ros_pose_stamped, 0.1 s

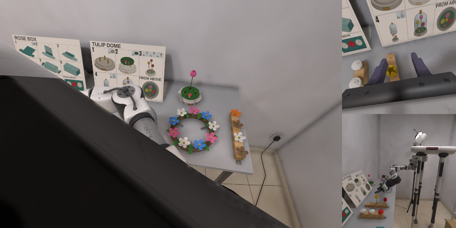R 388 667 151, 78 22 -59, 35 -93 11, 57. Base. Head 34 52. Camera 232 43 636, 51 35 -78, 56 -83 0
pose: {position: {x: 0.3878, y: 0.6666, z: 0.1512}, orientation: {x: -0.872, y: -0.183, z: -0.452, w: 0.031}}
gripper: {position: 0.0568}
base: {forward: 0.0000, left: 0.0000, turn_left: 0.000}
head: {pan: 0.599, tilt: 0.901}

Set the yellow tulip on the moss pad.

pose: {position: {x: 0.3683, y: 0.6801, z: 0.1492}, orientation: {x: -0.873, y: -0.174, z: -0.454, w: 0.025}}
